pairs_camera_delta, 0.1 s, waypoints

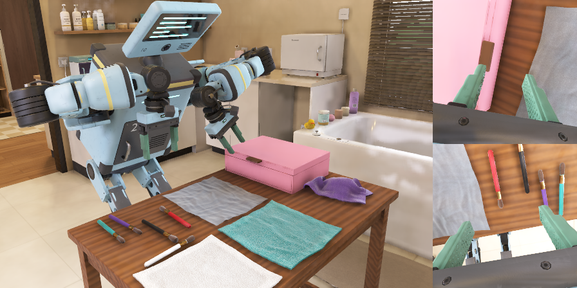R -160 19 1049, 3 95 31, -72 23 -65, 87. L 69 3 1268, 52 75 40, -63 66 -41, 50. Base. Camera 1287, -3 -95 -31

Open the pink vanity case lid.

R: position x=-3 y=+2 z=-4 rotation rx=+0.0 ry=-0.7 rz=-0.3 grip=-1 | L: position x=-1 y=+7 z=+1 rotation rx=+1.9 ry=+1.9 rz=-3.6 grip=-2 | base forward=+0 left=+0 turn_left=+0.0
